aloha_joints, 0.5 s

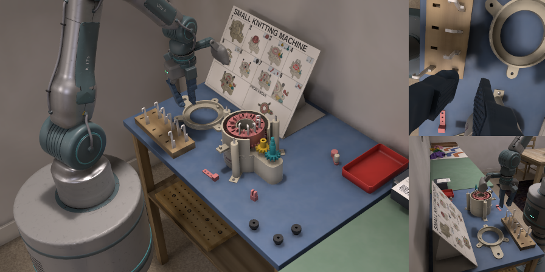R joints -13 17 123 -2 39 115, 450 94 156, 2 -2 -100, 99 -17 2, 23. Torso joints 145. Base. Camera -309 -1098 1160, 43 64 -63, 79 -61 -8
[-0.234, 0.295, 2.154, -0.035, 0.680, 2.003, 0.25, 0.145, 0.000, 0.000, 0.000]

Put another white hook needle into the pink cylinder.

[-0.410, 0.352, 2.222, -0.022, 0.557, 2.042, 0.25, 0.145, 0.000, 0.000, 0.000]
